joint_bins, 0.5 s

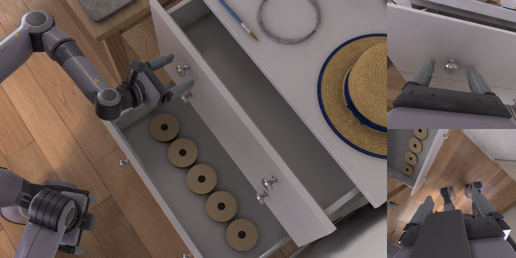R joints 109 -3 -83 74 -73 101 -100, 399 59 546, 0 0 -100, 0 -100 0, 94. L joints 45 65 -49 114 4 -89 -97, 524 481 461, 66 67 -34, 72 -70 0, 79. Torso joints 142. Camera 681 -18 1568, -8 30 -95, 98 17 -3

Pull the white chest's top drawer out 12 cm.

128 128 128 128 128 128 128 255 133 124 129 185 130 66 128 255 128
